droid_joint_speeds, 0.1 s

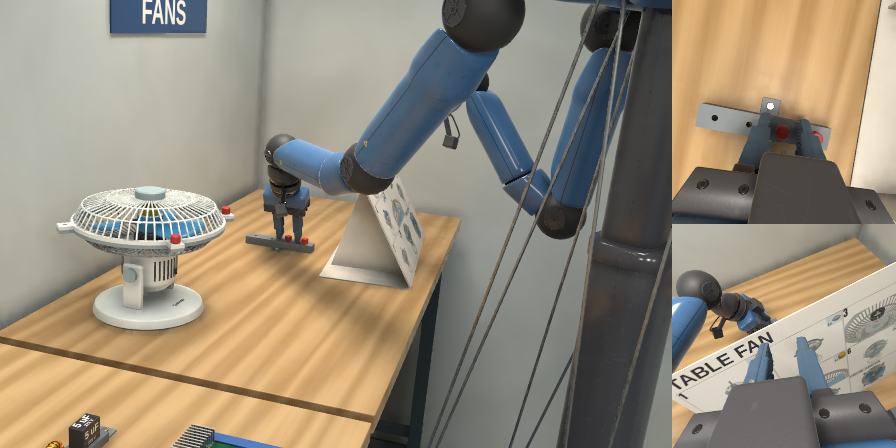R joints -14 0 144 0 -92 0, 497 -110 1130, 76 19 -62, 24 -97 0, 30. L joints -14 35 55 17 -75 -47, 664 1 885, 19 -34 -92, -86 -50 0, 32. Torso joints 735. Base. Camera -512 1130 1376, 65 -71 -27, -72 -69 8

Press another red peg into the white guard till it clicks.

[0.00, 0.00, 0.00, 0.00, 0.00, 0.00, 0.68, 0.01, 0.01, -0.02, 0.00, 0.01, -0.01, 1.00, 0.000, 0.000, 0.000, 0.00]
